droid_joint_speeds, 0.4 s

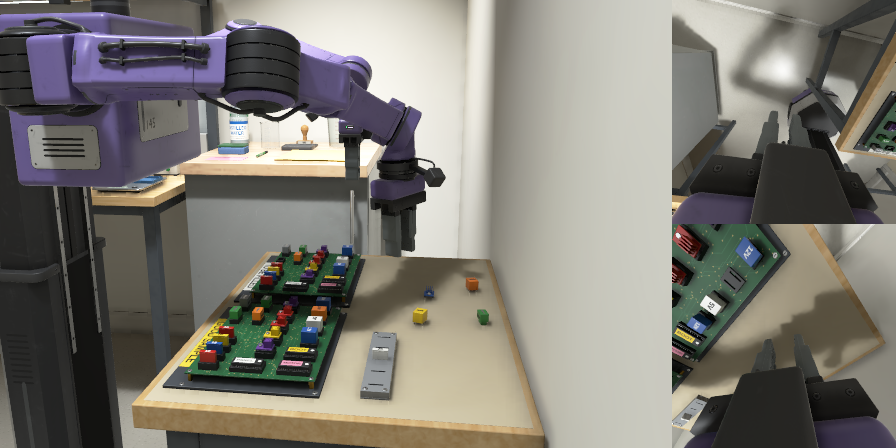R joints 92 5 72 73 -61 -85 -53, 523 45 55, 5 1 -100, 56 83 3, 29. L joints 164 75 7 123 71 88 -171, 402 364 128, 1 0 -100, 0 -100 0, 19. Torso joints 741. Base. Camera 560 -996 357, -14 96 -24, 99 14 -1

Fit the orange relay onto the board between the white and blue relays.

[-0.08, -0.11, -0.11, -0.76, 0.03, 0.19, 0.53, 0.69, 0.01, 0.00, -0.01, 0.00, 0.00, 0.00, 0.00, 0.80, 0.001, 0.000, 0.000, 0.000]
